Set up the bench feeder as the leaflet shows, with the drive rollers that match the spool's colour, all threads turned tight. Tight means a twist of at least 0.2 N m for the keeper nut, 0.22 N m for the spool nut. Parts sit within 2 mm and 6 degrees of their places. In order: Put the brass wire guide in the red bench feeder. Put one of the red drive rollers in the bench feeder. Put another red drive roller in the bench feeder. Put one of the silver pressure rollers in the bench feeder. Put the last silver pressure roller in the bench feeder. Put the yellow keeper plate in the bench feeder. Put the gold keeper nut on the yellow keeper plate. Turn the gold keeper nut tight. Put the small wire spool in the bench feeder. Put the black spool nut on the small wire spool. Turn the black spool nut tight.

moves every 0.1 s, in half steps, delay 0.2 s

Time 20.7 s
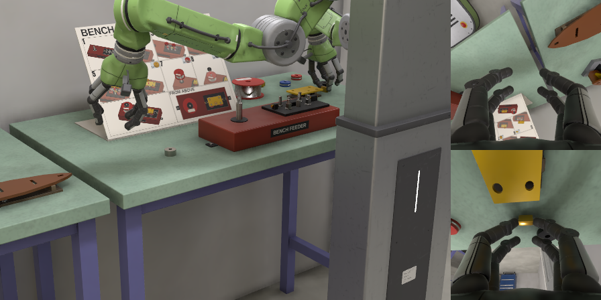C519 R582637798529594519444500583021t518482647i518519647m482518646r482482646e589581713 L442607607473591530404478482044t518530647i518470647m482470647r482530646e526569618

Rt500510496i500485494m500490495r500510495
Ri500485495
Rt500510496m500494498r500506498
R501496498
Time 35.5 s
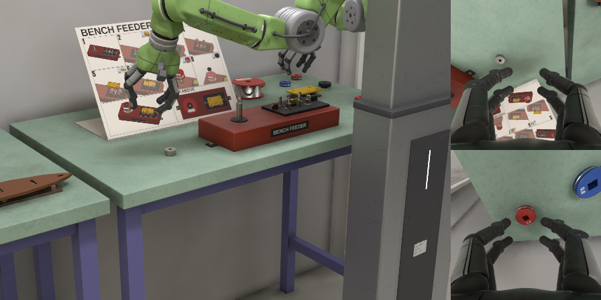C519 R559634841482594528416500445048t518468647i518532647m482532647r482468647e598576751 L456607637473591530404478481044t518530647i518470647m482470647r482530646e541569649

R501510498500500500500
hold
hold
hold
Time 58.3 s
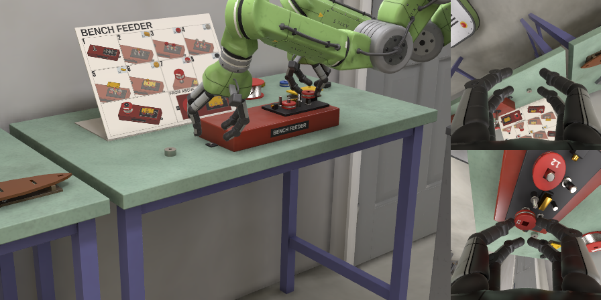C519 R557618711519592534412501547032t518476647i518523646m482510642r482490643e617578669 L493607589473591530404478481044t518530647i518470647m482470647r482530646e578569602

R503512500
R503510500
R503506500
hold
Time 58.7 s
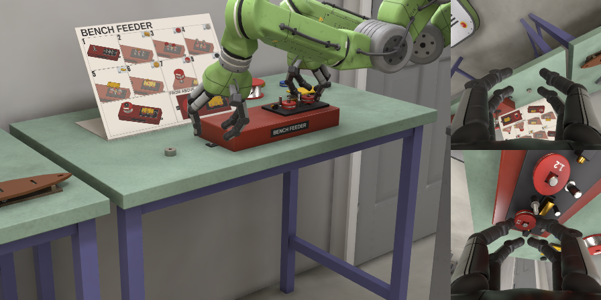C519 R557621711519592534412501547032t518476647i518523646m482510642r482490643e618580669 L493607589473591530404478481044t518530647i518470647m482470647r482530646e578569602

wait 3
Rt500505498i500492498
Rt500501500i500499500
Rt500499500i500501500m500501500r500499500
Rt500499500i500502500m500502500r500498500
Rt500498500i500502500m500503500r500497500
Rt500498500i500503500m500504501r500496501
Rt500496500i500504500m500512502r500488502
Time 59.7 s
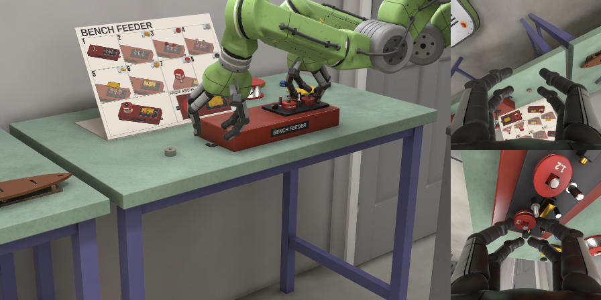C519 R557622711519592534412501547035t518474647i518525647m482510642r482489643e618580669 L493607589473591530404478481044t518530647i518470647m482470647r482530646e578569602

Rt500498500i500503500m500513503r500487503
Rm500512503r500488503
Rt500501500m500508502r500493502
R504492498r500496501
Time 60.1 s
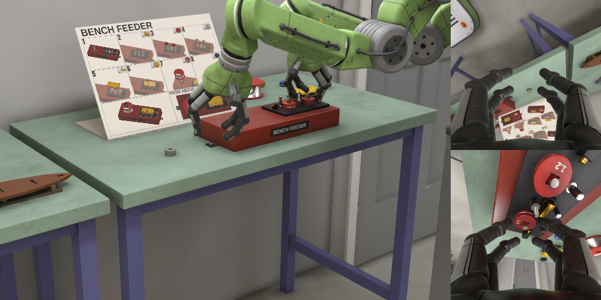C519 R557622711519592534412501547042t518470647i518529647m482520644r482479645e618580669 L493607589473591530404478481044t518530647i518470647m482470647r482530646e578569602

R503482500
R503468502500498500500m500501501
R504452505500494500500r500499500
R505452514497486500500
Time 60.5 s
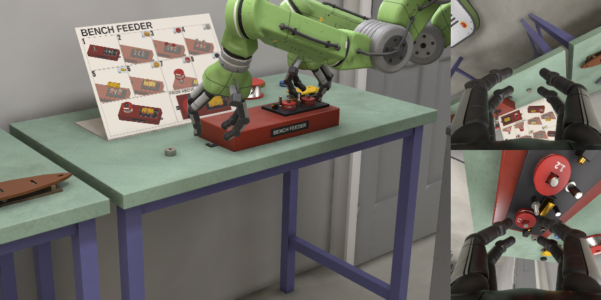C519 R557620711519592534412501547042t518471647i518529647m482528646r482472646e618580669 L493607589473591530404478481044t518530647i518470647m482470647r482530646e578569602

R509466524493476500500
R512480534491470498500
R511488538491466498500
R511494538493464500500
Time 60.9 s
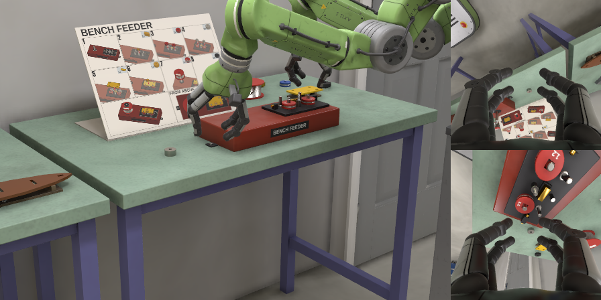C519 R558612713515593534407501538042t518471647i518529647m482529647r482471647e618577670 L493607589473591530404478481044t518530647i518470647m482470647r482530646e578569602

R512498537494464501500
R512504534494464501500
R510510533494464501500
R510514533496464502500
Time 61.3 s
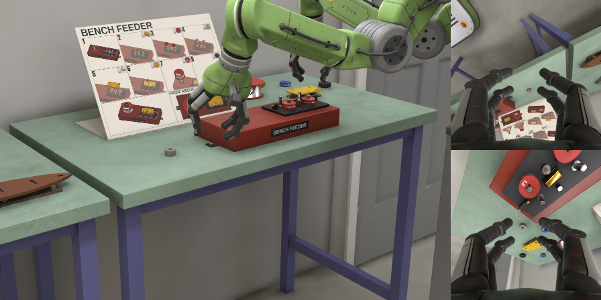C519 R559611722507595531401504512042t518471647i518529647m482529647r482471647e621577673 L493607589473591530404478481044t518530647i518470647m482470647r482530646e578569602

R510516533498462503500
R510518533498462503500
R512520534498464503500
R510520533499464504500
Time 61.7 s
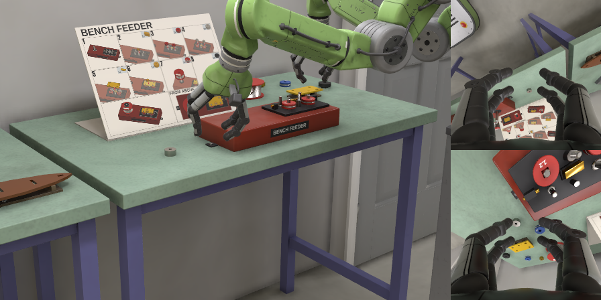C519 R561613729498596529401503484042t518471647i518529647m482529647r482471647e625580675 L493607589473591530404478481044t518530647i518470647m482470647r482530646e578569602

R511520531500464503500
R510520533502464504500
R512520534502464504500
R510518533502464504500
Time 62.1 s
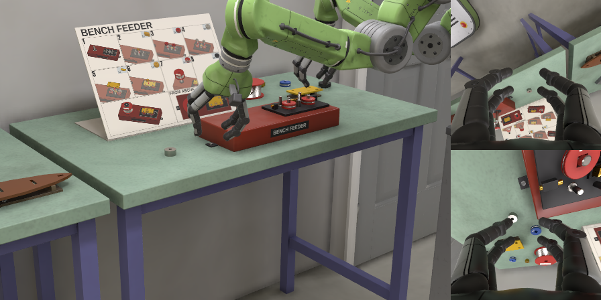C519 R562618736489596526409501458042t518471647i518529647m482529647r482471647e629582677 L493607589473591530404478481044t518530647i518470647m482470647r482530646e578569602

R510518533505464504500
R510518533505466504500
R510516530505468504500
R508512523505474504500
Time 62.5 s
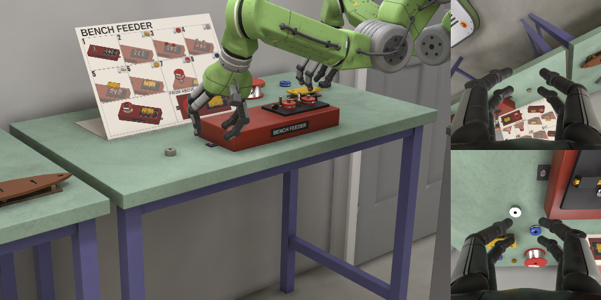C519 R564623743480595523424500435042t518471647i518529647m482529647r482471647e631583679 L493607589473591530404478481044t518530647i518470647m482470647r482530646e578569602

R506508515503484502500
R505502506502492501500
hold
hold
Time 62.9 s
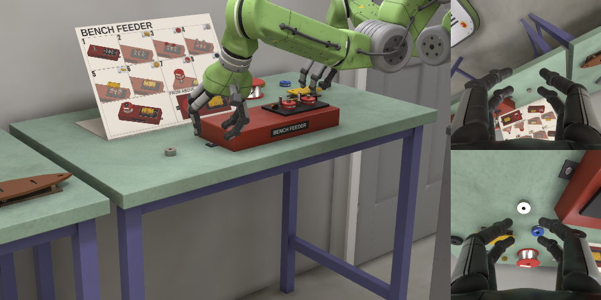C519 R565626749474594521437500422042t518471647i518529647m482529647r482471647e633583681 L493607589473591530404478481044t518530647i518470647m482470647r482530646e578569602

hold
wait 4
R501508498
R502518501
R502532501
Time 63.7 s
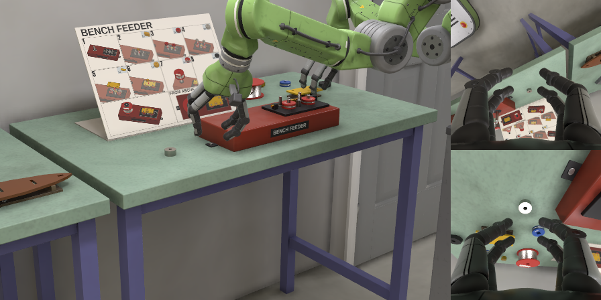C519 R565626749474594521438500421042t518471647i518529647m482529647r482471647e633583681 L493607589473591530404478481044t518530647i518470647m482470647r482530646e578569602

R502540501502498501500
R500536500
R503528500
R503520500
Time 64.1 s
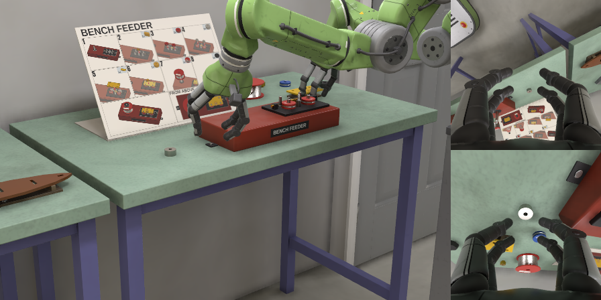C519 R565632749473594521439500421042t518471647i518529647m482529647r482471647e633584680 L493607589473591530404478481044t518530647i518470647m482470647r482530646e578569602

R503516500
R501508498
hold
hold
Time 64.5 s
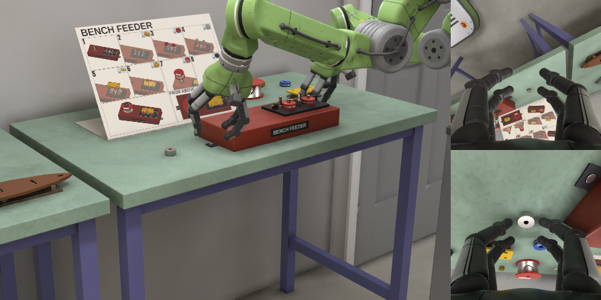C519 R565637749473594521439500421042t518471647i518529647m482529647r482471647e634585680 L493607589473591530404478481044t518530647i518470647m482470647r482530646e578569602

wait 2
Rt500506500i500494500m500494500r500505500
Rt500512500i500489500m500488500r500511500
Rt500506500i500494500m500495500r500506500
Rt500505498i500492498m500492498r500508498
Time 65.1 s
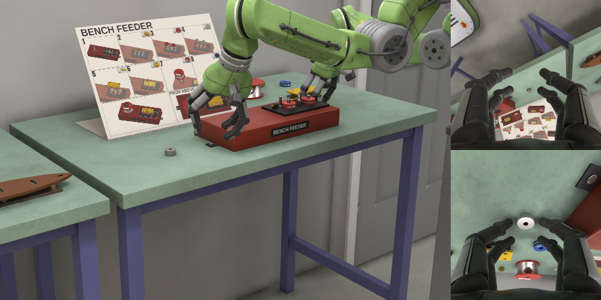C519 R565638749473594521439500421040t518473647i518528647m482527647r482472647e634585680 L493607589473591530404478481044t518530647i518470647m482470647r482530646e578569602

Rt500510496i500486495m500486495r500514495
Rt500515495i500479492m500480492r500520493
hold
Rt500514495i500480493m500491497
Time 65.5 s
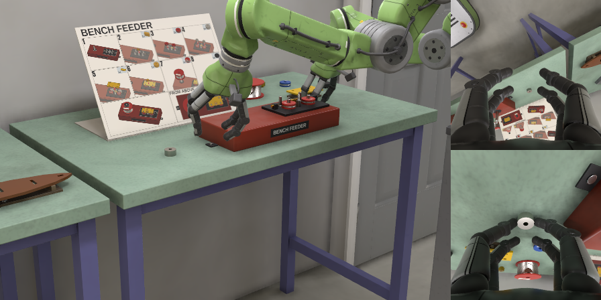C519 R565638749473594521439500421023t518480646i518520646m482515645r482484645e634585680 L493607589473591530404478481044t518530647i518470647m482470647r482530646e578569602

R503490500m500494498
R501478498
R498462493500502500500
R492446481500506500500
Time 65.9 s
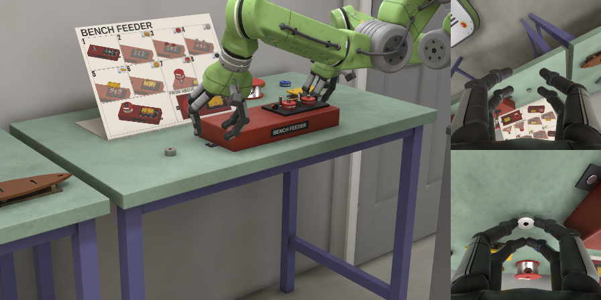C519 R565637749473594521439500421022t518482646i518520646m482506642r482494642e634585680 L493607589473591530404478481044t518530647i518470647m482470647r482530646e578569602

R480434460500510500500
R470430437500514500500
R461432423498516499500
R457438415498516499500
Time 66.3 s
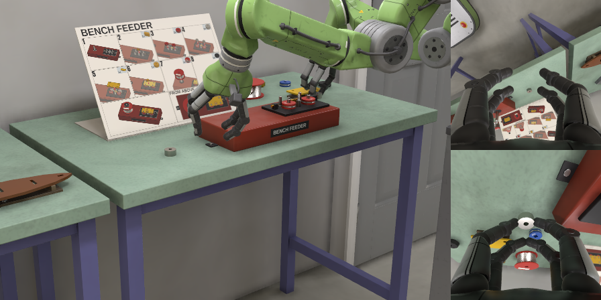C519 R563627745474594522436500423022t518482646i518520646m482506642r482494642e633584678 L493607589473591530404478481044t518530647i518470647m482470647r482530646e578569602

R455448413500516500500
R458464416499516502500
R465478431499512502500
R476488452500508500500
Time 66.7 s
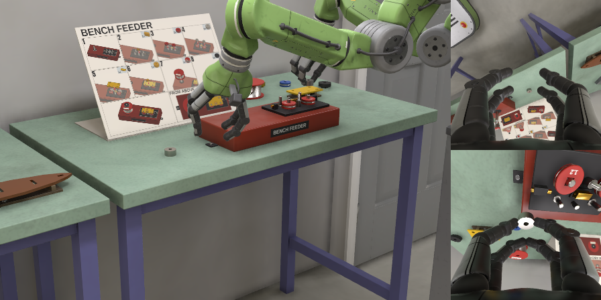C519 R554614728477594526427501432022t518482646i518520646m482506642r482494642e630582674 L493607589473591530404478481044t518530647i518470647m482470647r482530646e578569602

R488496473498504499500
R498498489
R502498497
hold
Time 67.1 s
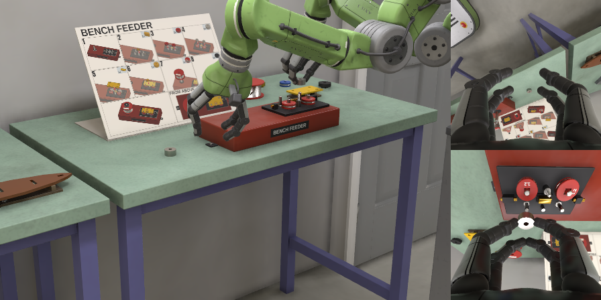C519 R548611717479594527422501437022t518482646i518520646m482506642r482494642e627581671 L493607589473591530404478481044t518530647i518470647m482470647r482530646e578569602

hold
hold
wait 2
R503506500
R503516500
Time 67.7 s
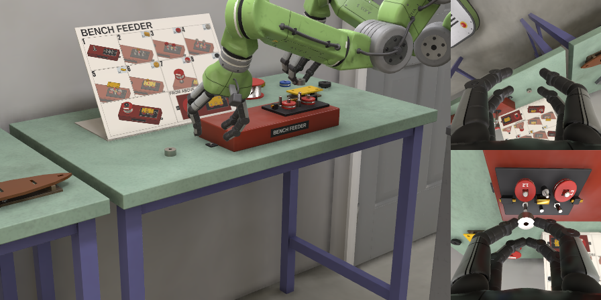C519 R548611717479594526423500437022t518482646i518520646m482506642r482494642e627581671 L493607589473591530404478481044t518530647i518470647m482470647r482530646e578569602

R504522501500502500500
R504520501
R504518498
R504516498
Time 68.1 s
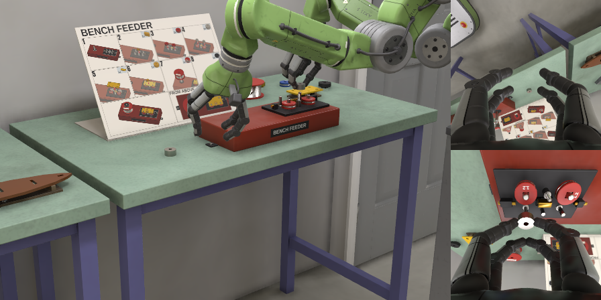C519 R548615717479594527422500437022t518482646i518520646m482506642r482494642e627582671 L493607589473591530404478481044t518530647i518470647m482470647r482530646e578569602

R503514500
R503514500
R501514498
R501512498
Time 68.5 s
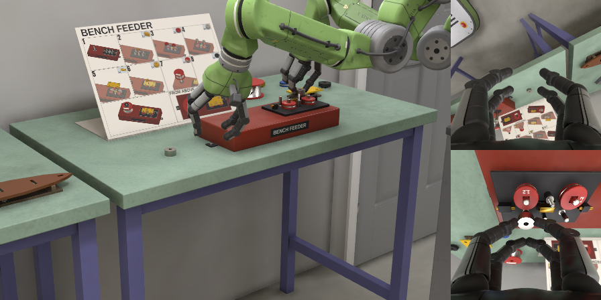C519 R548619717479594527422500437022t518482646i518520646m482506642r482494642e628583671 L493607589473591530404478481044t518530647i518470647m482470647r482530646e578569602

R503512500
R504510498
R504506498
hold
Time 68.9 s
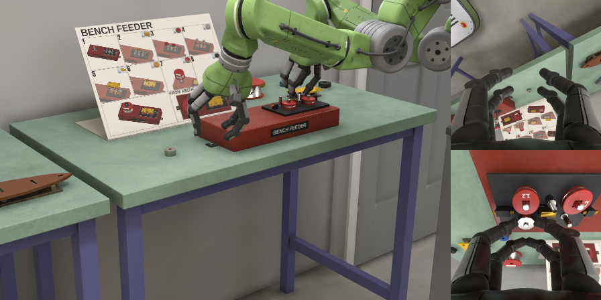C519 R548622717479594527422500437022t518482646i518520646m482506642r482494642e629584670 L493607589473591530404478481044t518530647i518470647m482470647r482530646e578569602

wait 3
Rt500507498i500489497m500497499r500503499 Lt500498500i500503500m500503500r500498500
Rt501500500i500499500m500499500r500501500 Lt500493498i500509498m500509498r500492498
Rt500499500i500501500m500501500r500499500 Lt500498500i500503500m500503500r500497500
Rt500499500i500501500m500502500r500498500 Lt500501500i500499500m500499500r500501500
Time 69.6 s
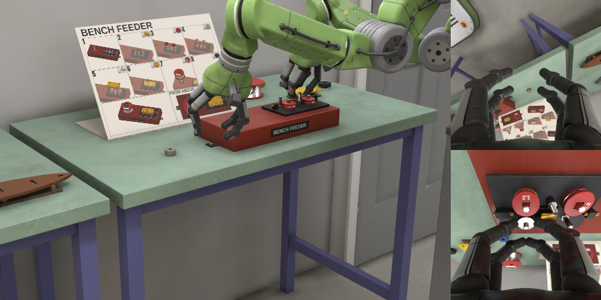C519 R548622717479594527422500437022t518481646i518520646m482506642r482493642e629584670 L493607589473591530404478481043t518529647i518470647m482470647r482529646e578569602

Rt500498500i500502500m500502500r500498500 Lr500503501
Rt500498500i500502500m500503500r500497500
Rt500497499i500503499m500503500r500497500
Ri500503499
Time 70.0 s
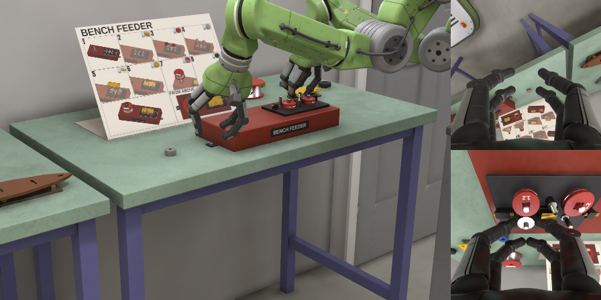C519 R548622717479594527422500437027t519479647i518522647m482508642r482491642e629584670 L493607589473591530404478481039t518528646i518473646m482473646r482527646e578569602

hold
Ri500502500
R503492500 L498498499500498500500
R501482498 L492500501501494498500
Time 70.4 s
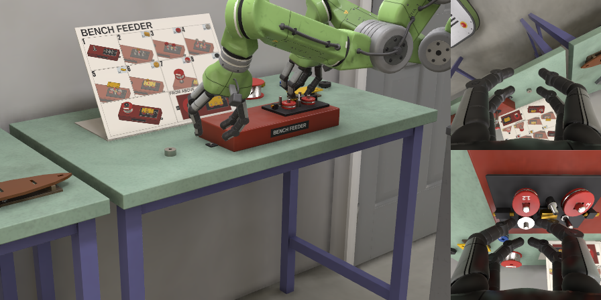C519 R548622717479594526422500437031t519476646i518524646m482510642r482489642e629584670 L493607589473591530404478481040t518528646i518472646m482472646r482528646e578569602

R502470501i500500501 L476502505500488497500
R503454502t500501501i500499501m500507502r500494502 L458506509501480496500
R516448519503496500500i500498501m500509503r500491503 L443508512502472494500
R535456544504488498500i500498500m500510503r500491503 L434508515502466494500
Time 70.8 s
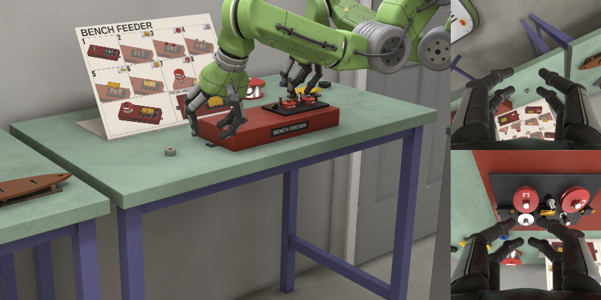C519 R548619717479594526422500437033t519476646i518525646m482511642r482489642e629584671 L490608590473592529405479476040t518528646i518472646m482472646r482528646e576570601

R552466564506484495500m500507502r500494502 L433508519502464494500
R560474573508482493500t500499500r500496502 L436510522502464494500
R562480577509482494500r500497501 L438510526502464494500
R565486579509482494500m500502501 L441510531504464495500
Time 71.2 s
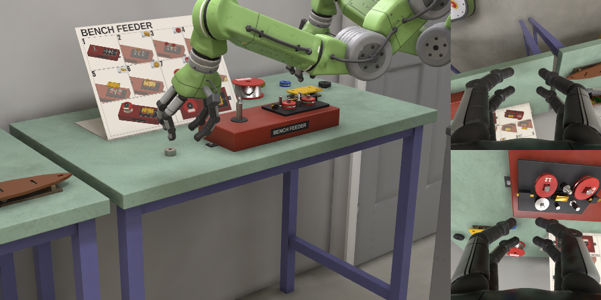C519 R554610725478594528427503432030t519477647i518524647m482521646r482479646e630582673 L476610593472593524412485455040t518528646i518472646m482472646r482528647e566572598

R565490579509482494500 L445512536502462497500
R564496578509482494500 L450512543502462497500
R564498578510482493500 L457512550502464497500
R564496578509482492500 L464514558501464498500
